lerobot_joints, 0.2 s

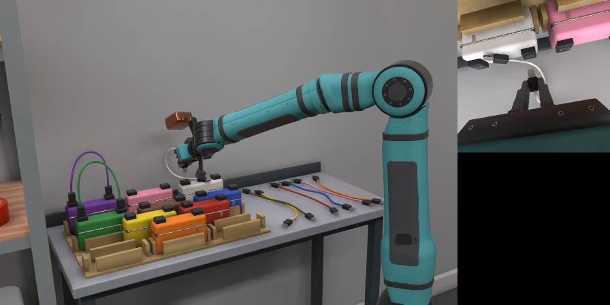R joints -15 -1 113 -60 32 75, 776 92 166, 79 -25 -56, 30 95 -1, 19. Base. Camera -441 1145 645, 67 -69 -27, -72 -69 -3
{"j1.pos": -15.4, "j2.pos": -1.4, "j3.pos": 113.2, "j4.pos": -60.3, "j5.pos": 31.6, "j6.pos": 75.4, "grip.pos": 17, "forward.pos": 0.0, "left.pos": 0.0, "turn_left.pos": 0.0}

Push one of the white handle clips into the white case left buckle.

{"j1.pos": -16.9, "j2.pos": -1.4, "j3.pos": 117.4, "j4.pos": -78.1, "j5.pos": 31.4, "j6.pos": 94.6, "grip.pos": 0, "forward.pos": -0.1, "left.pos": -0.1, "turn_left.pos": 0.0}
